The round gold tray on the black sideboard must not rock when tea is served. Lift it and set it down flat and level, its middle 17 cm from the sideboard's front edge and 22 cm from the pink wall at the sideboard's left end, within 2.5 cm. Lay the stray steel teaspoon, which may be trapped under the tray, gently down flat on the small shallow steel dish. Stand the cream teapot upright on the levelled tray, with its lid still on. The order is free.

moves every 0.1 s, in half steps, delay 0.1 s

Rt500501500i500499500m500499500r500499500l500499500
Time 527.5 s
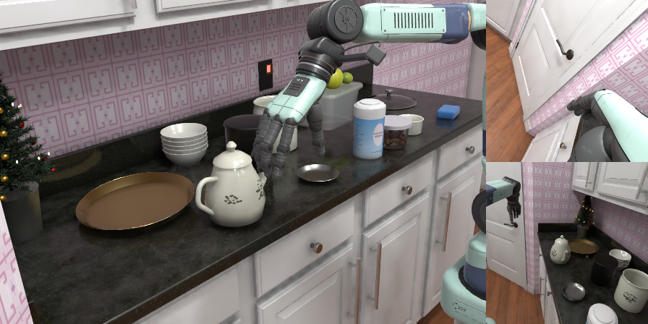C523 R521583439500600500428500431096t515488623i521606624m504606625r487607622l472604602e627540494

R488506508503492500500t500512501i500488501m500488500r500488500l500491505
R469514518510480501500t500512501i500486501l500492504
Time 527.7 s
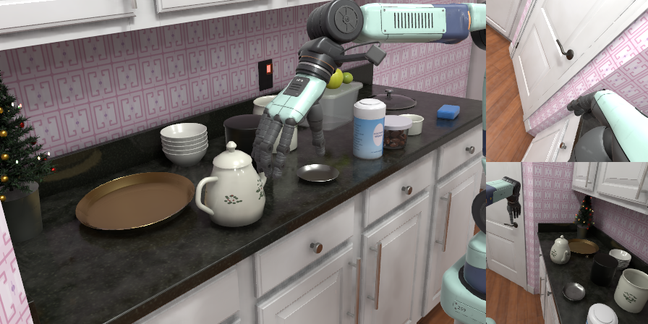C523 R521583439500600500428500430096t515492624i521601625m504603625r487603622l472602604e627540495

R438528537520464498500t500514501i500487501m500488500r500489500
R412542549528448497500t500513500i500488500m500488500r500488500l501489503
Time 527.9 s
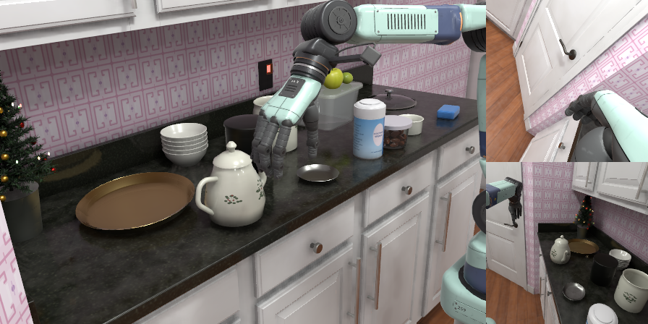C523 R517584441500600505434503425077t515501624i521591626m504594625r488595622l472594607e620541500

R390556560534438497500t500512500i500489500m500488500r500488500l500487502
R384562565538432498500t500512500i500490500m500488500r500489500l500488501
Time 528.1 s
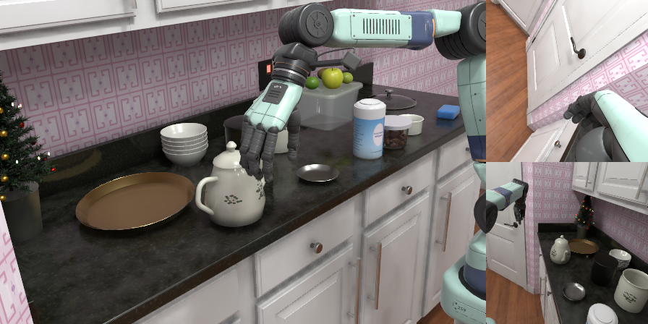C523 R508588447499599514448511415061t515509624i521584626m504586625r488586622l473586610e605547506

R381564568538430498500t500511500i500488500m500488500r500488500l500492499
R381562568538428498500t500510500i500488500m500488500r500488500l500492499
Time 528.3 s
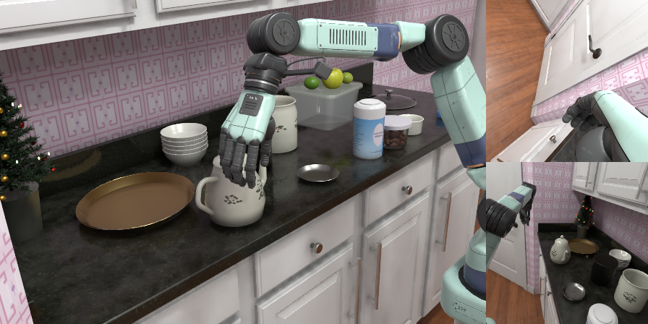C523 R498593453496597524466521408048t515516625i521577626m504579625r488580622l473579610e591554507

R381562570538428498500t500509500i500487500m500488500r500488500l500490500
R383564572538428498500t500509500i500494500m500489500r500489500l500489500
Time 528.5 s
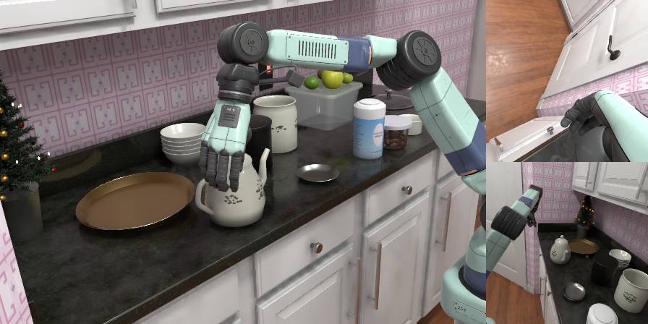C523 R488598459491594533486531406034t515521625i521569626m504571626r488572622l473573609e578562505

R388570576540430499500t500509500i500494500m500495500r500494500l500495500
R394576581538432498500t500504500m500496500r500496500l500496500
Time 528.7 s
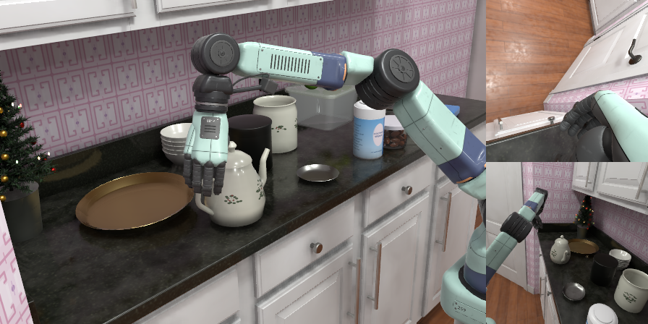C523 R478604465484590540505542409024t515527625i521566626m504565626r488566622l473568609e568570500

R403580588537438499500t500500499m500499500
R411586595534444500500t501507498i500495498m500496499
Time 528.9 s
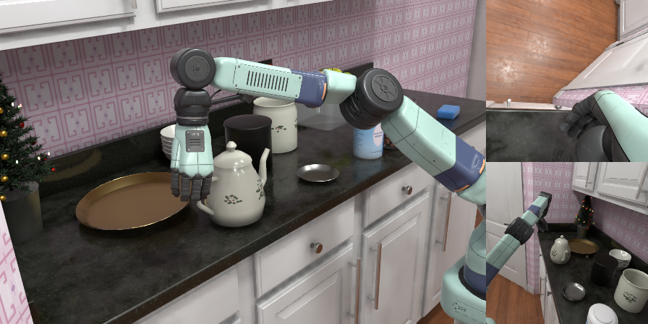C523 R469611473476586546522551417021t515528624i521563626m504564626r488565622l473566609e560579494

R422592599530450502500t500502500i500500499m500499500
R433598603527456502500i500501500
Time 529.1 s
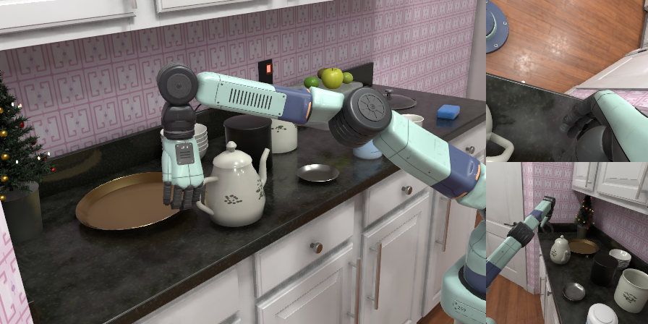C523 R462618481469581549534558426015t516532623i521561624m504562625r488564622l473566609e555586490

R445590597524464502500
R456578583520472501500
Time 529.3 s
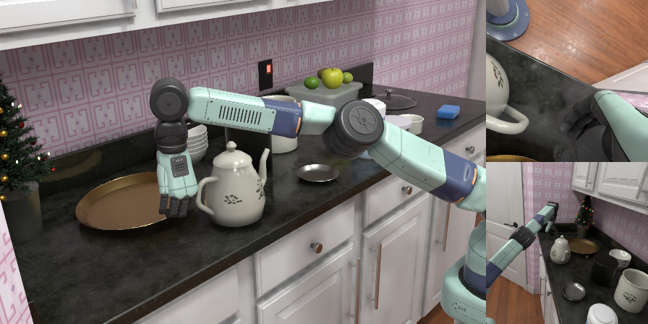C523 R457626489463578551542563435018t515530624i521563625m504563625r488564622l473566609e552591491

R471552557513482500500
R484528531
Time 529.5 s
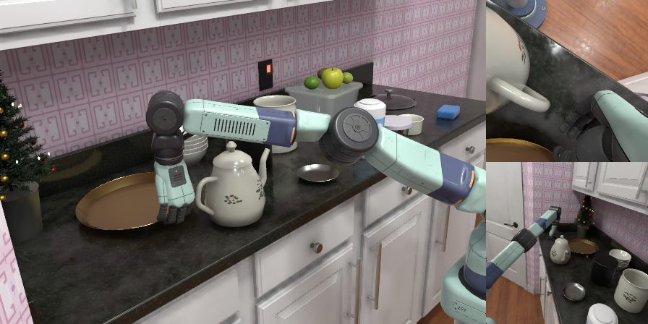C523 R454632495459575552546566441018t515530624i521563625m504563625r488564622l473566609e551594492

R494510511502496501500
hold
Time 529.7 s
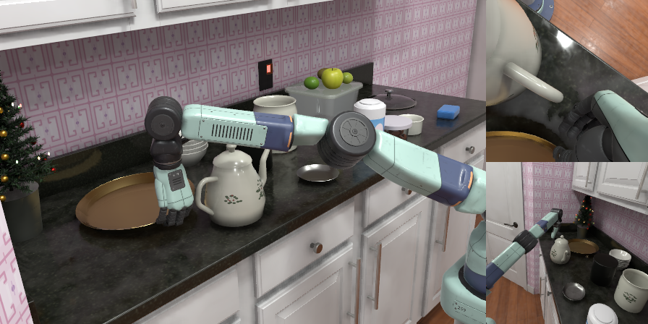C523 R453633497459575552547567442018t515530624i521563625m504563625r488564622l473566609e551595492

hold
hold
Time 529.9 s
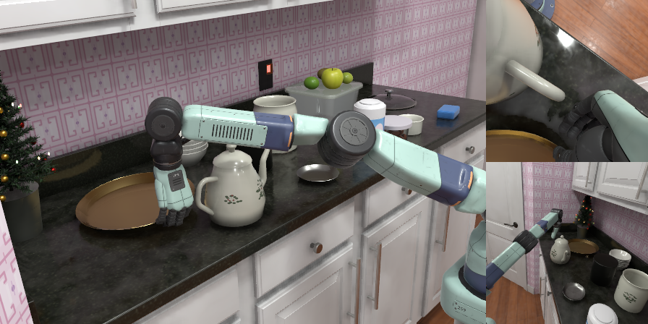C523 R453633497458574552547567442018t515530624i521563625m504563625r488564622l473566609e551595493

hold
R499502502
R494516508
R487532518
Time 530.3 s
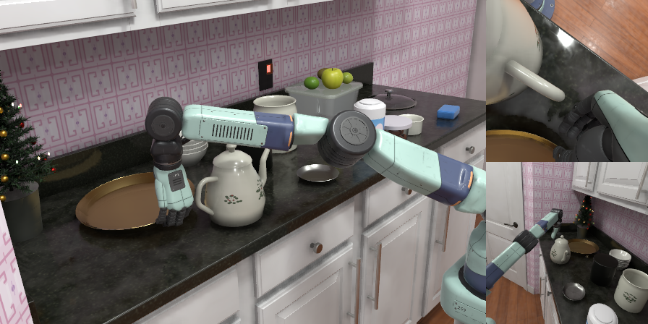C523 R453633497458574552547567442018t515530624i521563625m504563625r488564622l473566609e551595493

R482546524
R481550529
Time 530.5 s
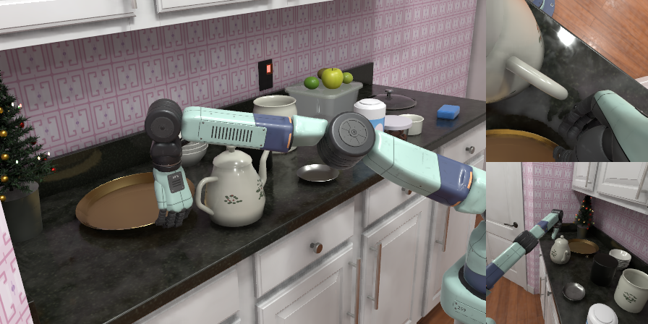C523 R452636498458575552547567442018t515530624i521563625m504563625r488564622l473566609e550597493

R482546524
R486534520
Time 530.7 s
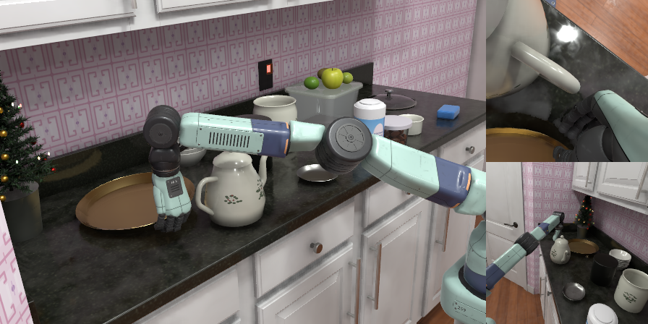C523 R450640501458575552547567442018t515530624i521563625m504563625r488564622l473566609e548601493

R490520512
hold
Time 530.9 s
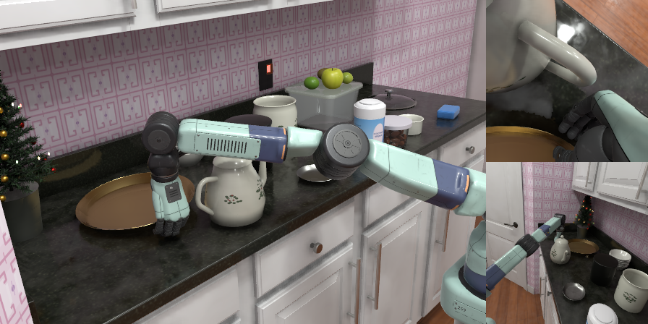C523 R449643502458575552547567442018t515530624i521563625m504563625r488564622l473566609e548603493

hold
Rt500505500i500495500m500495500r500494500l500495500
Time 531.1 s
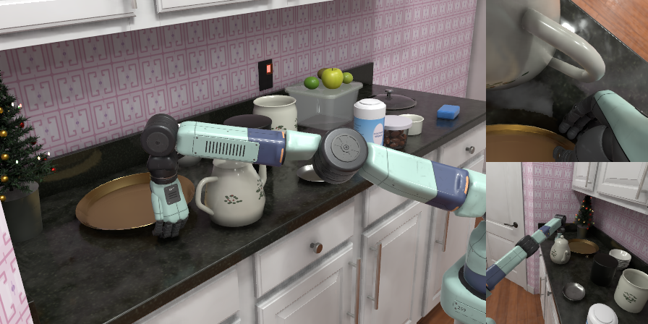C523 R448643503458575552547567442018t515530624i521563625m504562625r488564622l473566609e547604492

hold
Rt500505500i500495500m500495500r500494500l500494500
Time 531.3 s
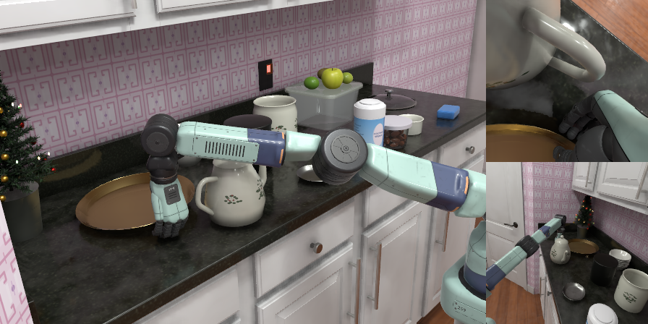C523 R448644503458575552547567442013t515532624i521561626m504560625r487561622l472563609e547604492

Rt500505500i500495500m500495500r500494500l500494500
R500500500t500505500i500495500m500495500r500494500l500494500
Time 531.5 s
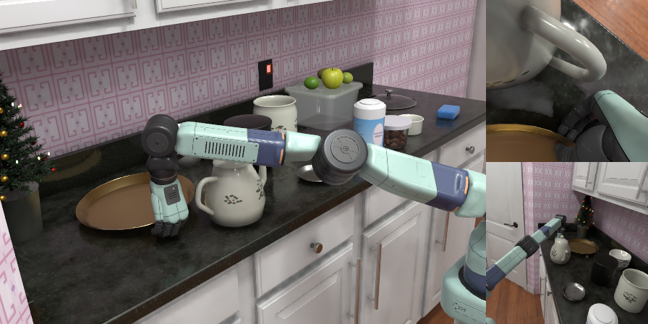C523 R448644503458575552547567442008t515535625i521558625m504557625r487558622l472560609e547604492

Rt500505500i500494500m500495500r500494500l500494500
R500498500502500501500t500502500m500498500r500495499l500495500
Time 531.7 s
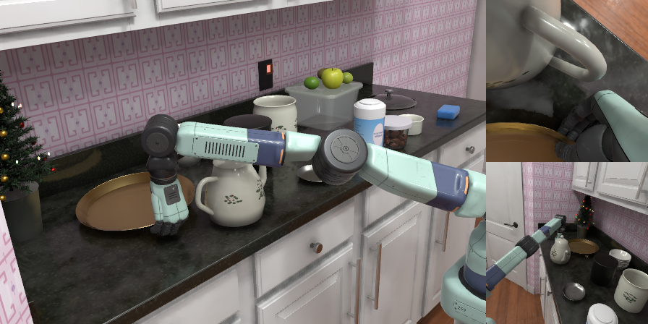C523 R448644503458574552547567442002t515538625i521555626m504554626r487554622l472556610e547604492

R500494500509502508500t501510497i500496498m500498499e517464533
R501486498516504516500t502522490i499490495m500495497
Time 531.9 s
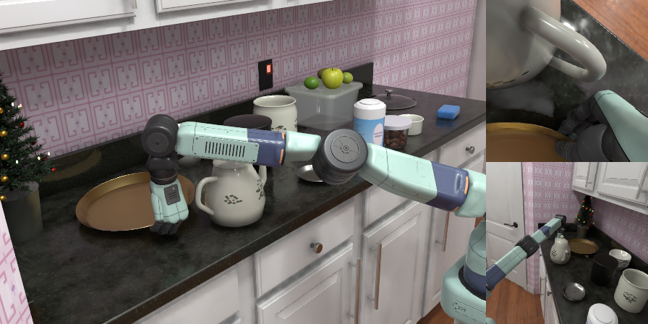C523 R448644503458574552546567442001t515538625i521553626m504553626r487551622l472552610e548602493

R503478497522504524500t504533483i498485492m501492495r501496498
R504472495525504529500i498484492r501495498
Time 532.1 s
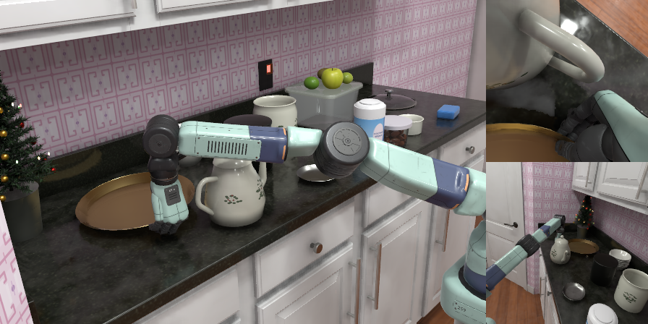C523 R448642503455569556542572445000t515540624i521553625m504553625r487552622l472552610e551596498

R504468495526504532500i500483492m501491495l500498500
R504462493526504532500t504532484
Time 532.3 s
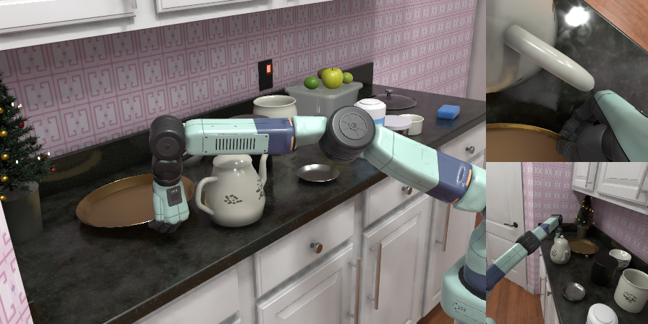C523 R448640503450561562536579451000t515540624i517552624m505553625r487551622l472551610e555589500

R503454484522504526500
R501450477517502520500t503533483m500489495
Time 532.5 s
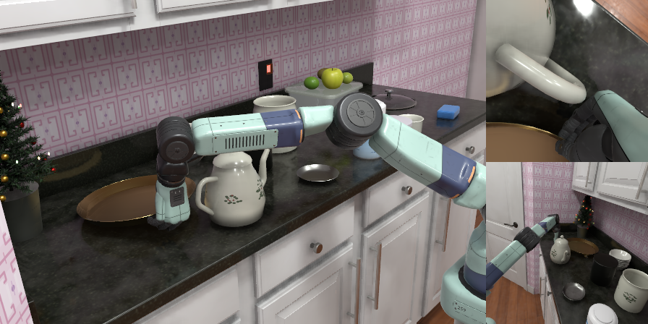C523 R448637503446552566528585456000t517539624i520554625m505554625r488549621l472550610e558583501

R498460480t501533483r500499500
R499476489508500506500m500490495r500499500
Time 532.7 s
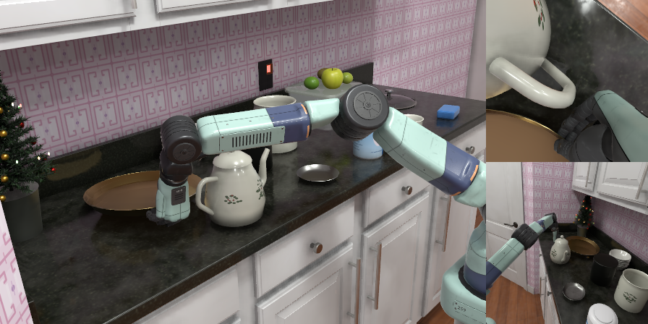C523 R448632501444547569524588459000t518539624i520554625m505552625r488547620l472550610e559581499

Rm499492496
R500496500506500502500
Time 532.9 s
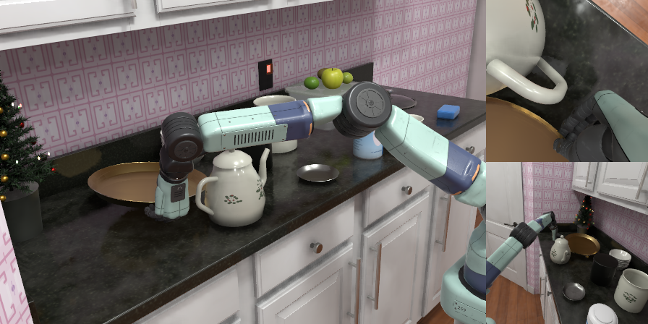C523 R448631500444545569522589460000t519539624i520555625m505551624r488547620l472550610e559581498

R500498500506500502500t498532483m500495497r500499499
hold
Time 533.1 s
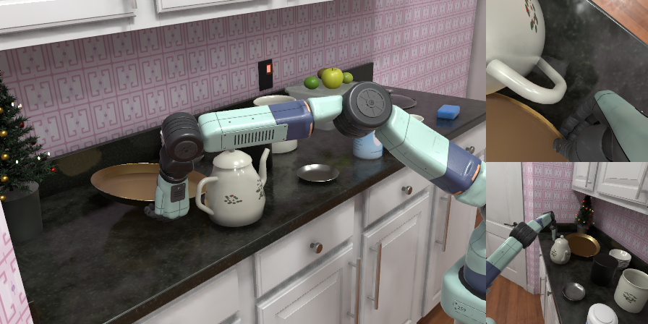C523 R448630500444545569522589460000t519540624i520555625m503549624r488546620l472550610e560581498

hold
R495494478504492501500
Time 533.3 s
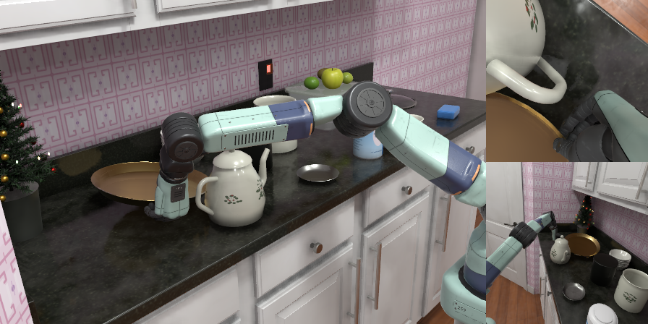C523 R448631500444544570522589461000t519540624i520555626m504550624r488545619l472550610e560581498

R487490456504484501500t496532483m500496498
R480484424503472500500
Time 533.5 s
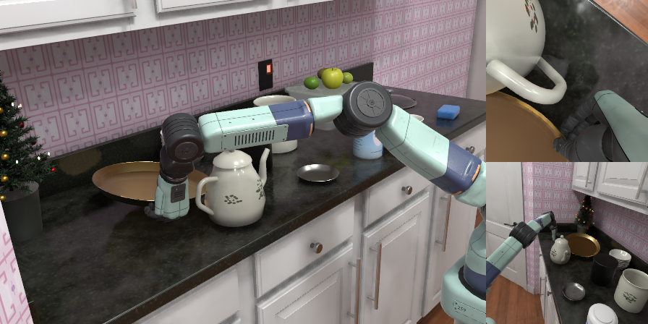C523 R448630499442544569523589461000t519540624i520556626m504550623r488545619l472550610e559581497

R476482404501464498500
R480484390501458498500
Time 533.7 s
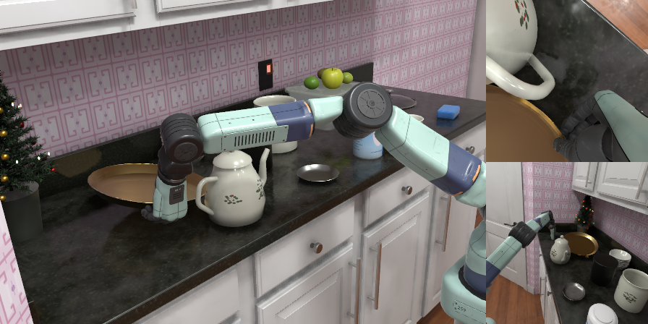C523 R446629492437545564526589463000t519540624i520556626m504549623r488545619l472550610e558581495

R488490383503456500500t495531483m501498499
R505498382503456500500e503492484
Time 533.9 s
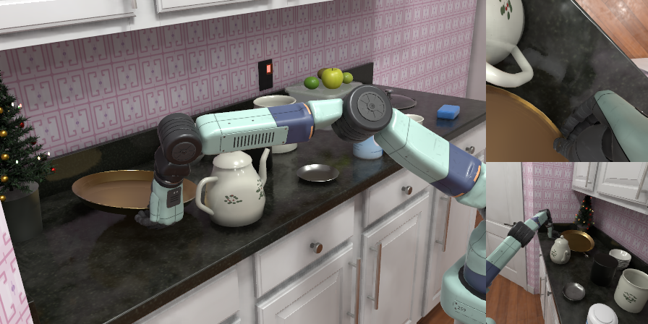C523 R444628482430546555532589466000t519540624i520556626m504549623r488545619l472550610e558582492

R520504382503458500500e511484493
R534510388504460501500t494531483i499480491m500497499e516478500
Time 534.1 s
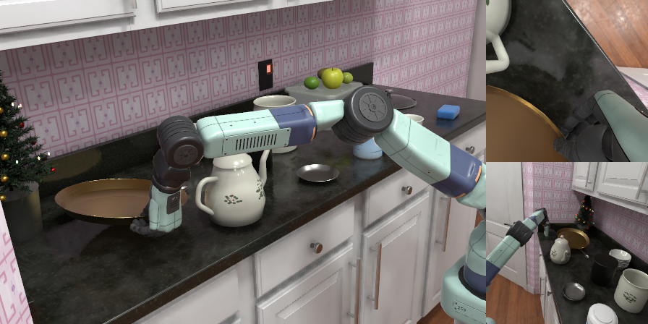C523 R444628472424546546536588470000t519540624i520556626m505550623r488545619l472550610e558581491

R539514394503462503500e518472500
R537514409503468503500e518474500
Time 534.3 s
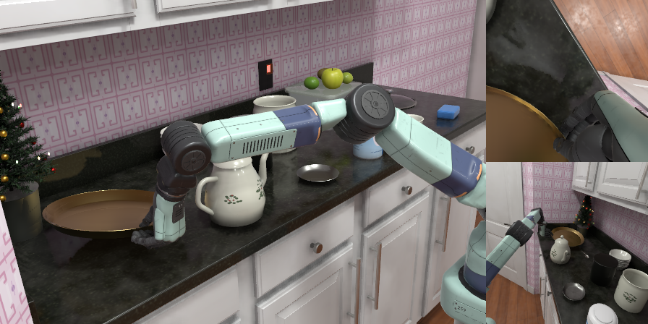C523 R446629462420547537540588475000t519540624i524555626m504550624r488545619l472550610e560579491

R532512428503474503500t494532483i493484493m500494497e514480499
R519508456502484501500t497534483i493488495r501496498e508488499
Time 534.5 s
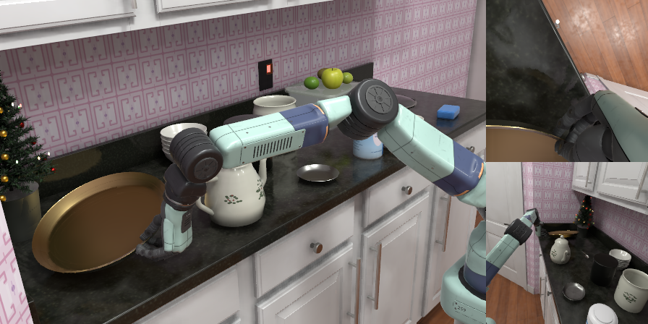C523 R449630454416546529542588479000t516538624i527552625m504552625r487548620l472550610e561577491

R509502479i495485494e506492499
Ri499480491m501491496r501499500e503496500
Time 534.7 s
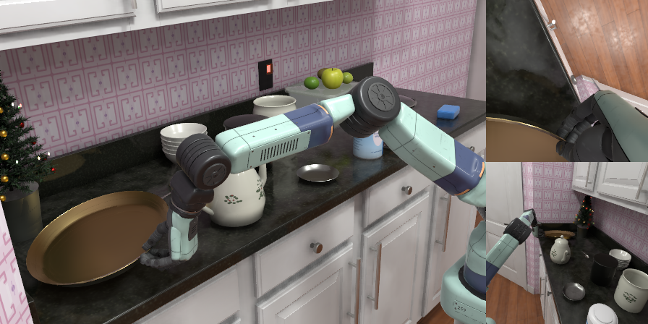C523 R451631450415547525543588481002t515538624i521556626m503554626r488545619l472550610e561577491

hold
hold
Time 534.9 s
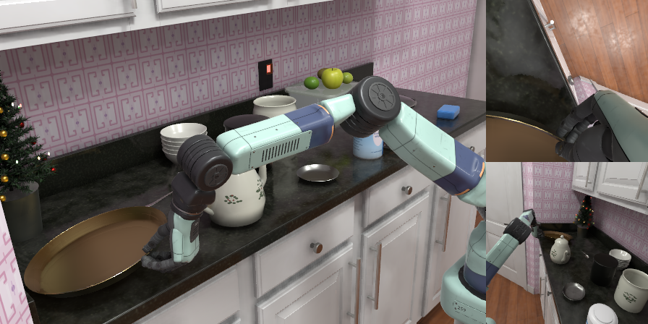C523 R451631450415547525543588481002t514537625i523555626m503554626r488547620l472550610e561577491

R500498500t499534483i497481492r500498499
R502500501501500506500
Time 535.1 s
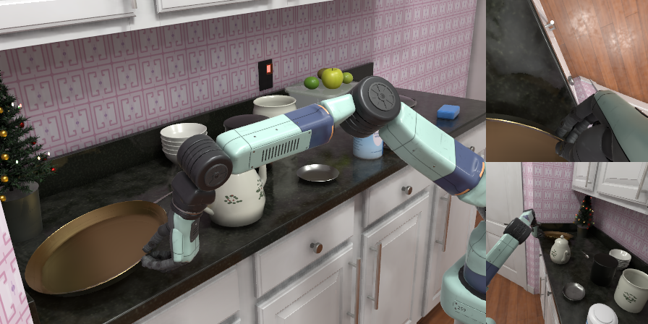C523 R451631450415547525543588481002t514537625i523555626m503554626r488547620l472550610e561577491

R505506509504500508500
R507514519504500511500t500534483i503478489
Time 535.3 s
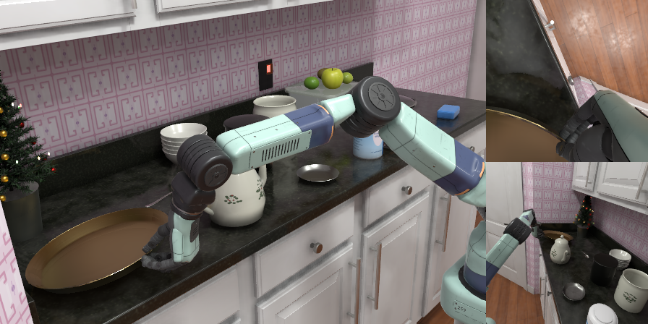C523 R451631450415547525543588481002t514539624i516556626m503554626r488546619l472550610e561576492

R507532516506500515500
R505544509506500515500
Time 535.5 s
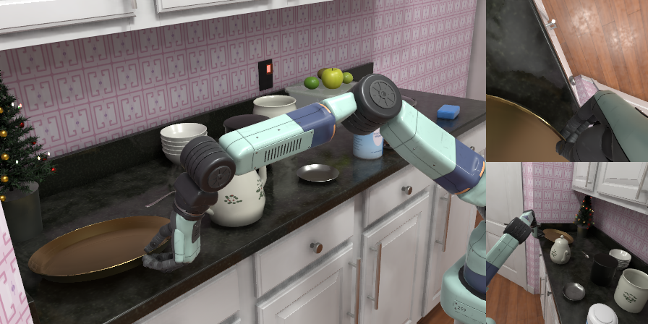C523 R452633452414544525541589481002t516538625i519556626m503553626r488545619l472550610e563575493

R503544503505498507500i499479491m501492496
R500536500504498495500
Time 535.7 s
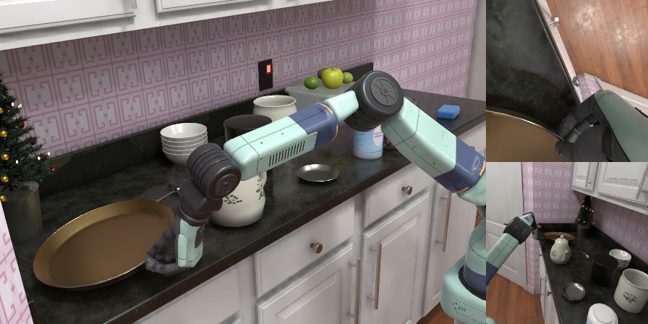C523 R452637452412541525537591482000t515539624i522555625m503553626r488546620l472550610e563575494

R499524502500498482500
R497516500498498475500t498531484i502476489m501491495
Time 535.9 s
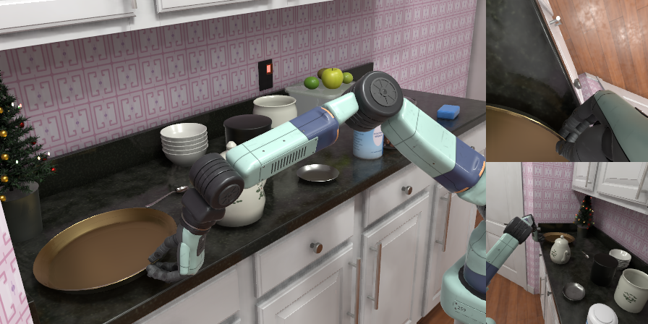C523 R452640453413543525540590483000t515541624i516557626m503553626r488545619l472550610e562577493

R499512502496498471500
R497510500496498471500
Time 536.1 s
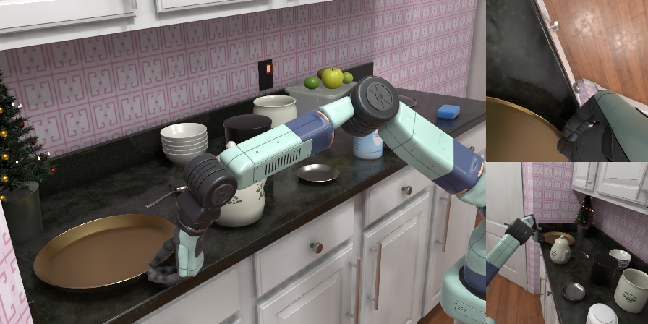C523 R452641453417550524547586482000t514541624i519557626m503553625r488545619l472550610e559580493

R497508500496498471500i499477490m501493497
R496508499496498471500
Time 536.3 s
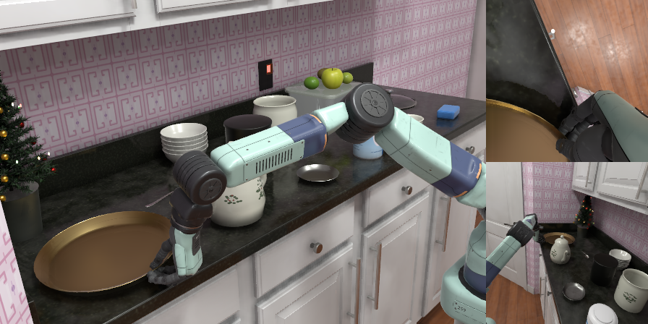C523 R452642453422558523555582481000t516541624i522556626m504551624r488545619l472550610e557583491

R497506500496498471500
R497506500496498473500t497528485i500476488
